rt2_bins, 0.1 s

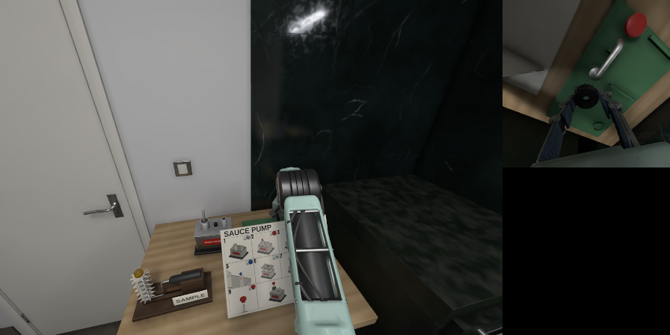R 672 -204 84, 12 -12 -98, 69 72 -1, 52. Base. Camera 10 114 754, 88 -20 -43, -22 -98 0

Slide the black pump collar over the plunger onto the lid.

0 131 141 141 128 128 143 170 128 128 128
